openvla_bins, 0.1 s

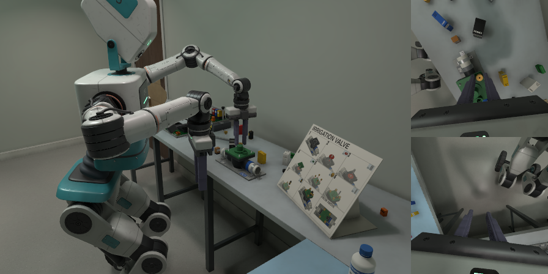R -14 142 929, 2 93 36, -22 -35 91, 39. L 159 23 1348, 2 93 37, 95 -13 27, 26. Base. Camera 616, -2 -93 -36

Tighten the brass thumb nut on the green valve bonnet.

128 128 128 128 128 128 78 128 128 128 126 121 124 51 128 128 128
